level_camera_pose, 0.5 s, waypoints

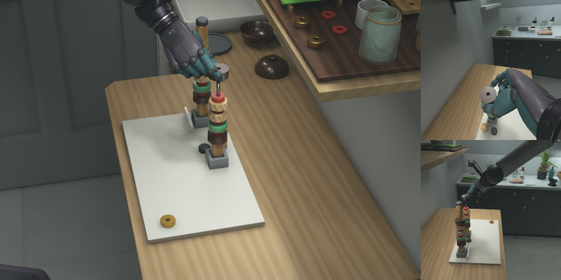R 20 794 1246, 63 77 13, 21 0 -98, 24, tips 15 19 124, 16 70 125, 7 45 63, -10 43 56, -22 41 51. Base. Camera 1061, 0 62 79, 100 -1 0
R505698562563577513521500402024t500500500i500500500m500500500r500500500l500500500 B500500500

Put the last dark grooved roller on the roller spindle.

R505701562563577514521500402009t501515497i502485497l501499501
